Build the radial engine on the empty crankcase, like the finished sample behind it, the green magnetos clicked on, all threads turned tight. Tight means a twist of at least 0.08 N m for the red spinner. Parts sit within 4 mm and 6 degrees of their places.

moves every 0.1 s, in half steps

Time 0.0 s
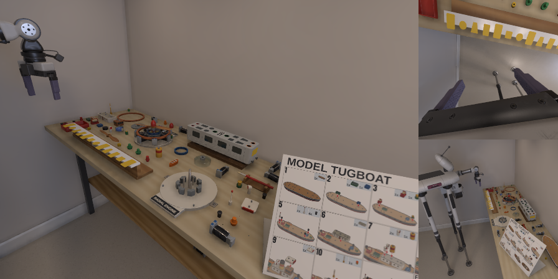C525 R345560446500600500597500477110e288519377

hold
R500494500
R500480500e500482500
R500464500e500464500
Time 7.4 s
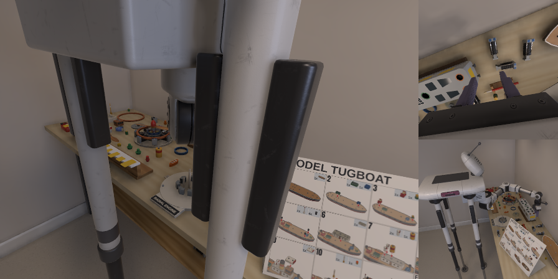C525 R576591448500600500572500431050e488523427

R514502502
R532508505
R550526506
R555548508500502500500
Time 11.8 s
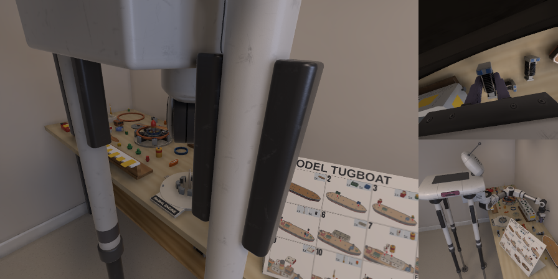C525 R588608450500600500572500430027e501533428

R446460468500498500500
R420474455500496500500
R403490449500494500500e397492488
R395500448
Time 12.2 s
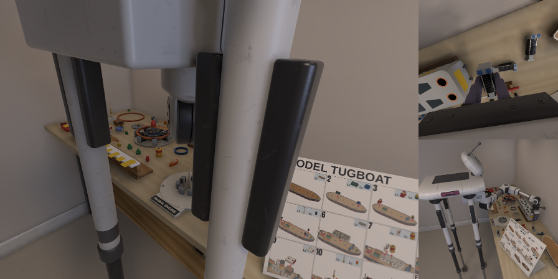C525 R575603443500600500573500432027e484528426

R392502449500496500500
R390502453498494502500
R387500457498494502500
R387500461500496502500
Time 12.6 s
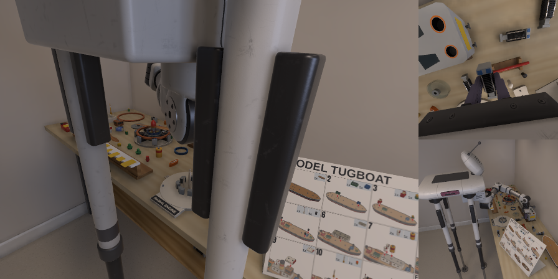C525 R549603431500600500576500435027e461526419

R386502465500496502500
R385502468500496500500
R385502472500496500500
R385502474500494502500
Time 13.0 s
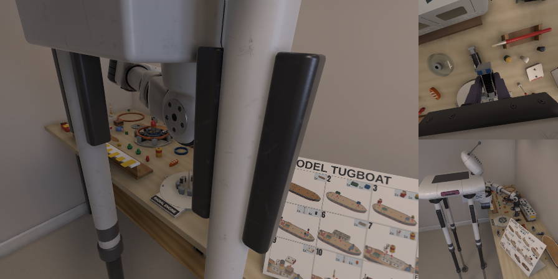C525 R525603424500600501578500437027e439522404

R390506477e415492408
R408526482498496500500
R431546488
R464552495
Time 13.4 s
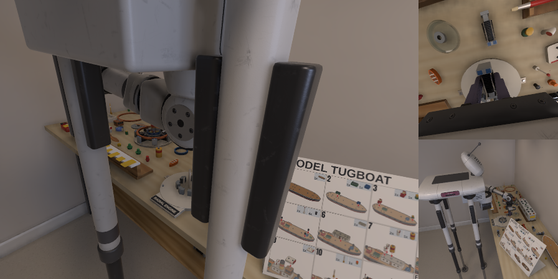C525 R505608420501600500580499439027e424523387

R488550498
R500536500
R500522500
R500510502
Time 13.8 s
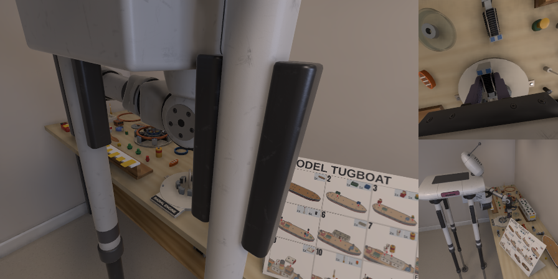C525 R504616419500600500580500439027e424527387

hold
hold
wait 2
R498500498
R497502493
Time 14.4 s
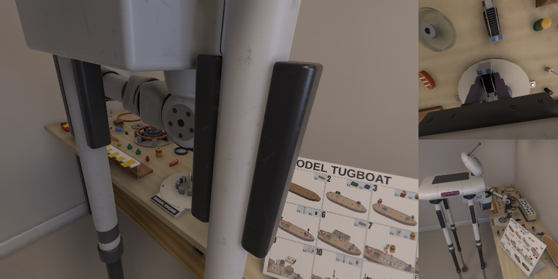C525 R504617419500600500580500439027e424528387

R495504491
R495506493502498500500
R496508497
R500510500500500500500
